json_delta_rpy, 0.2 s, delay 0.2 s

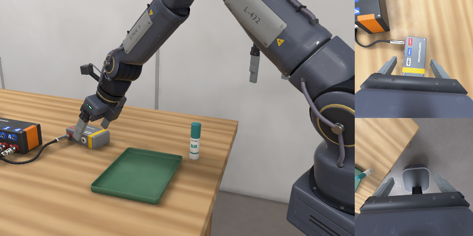R 446 4 994, 0 0 -100, 0 -100 0, 110. L 613 470 843, 44 26 -86, 51 -86 0, 92. Camera -201 662 1182, 82 -46 -34, -48 -88 4

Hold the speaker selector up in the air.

{"left": {"position": {"x": 1.6, "y": 0.5, "z": -2.4}}}
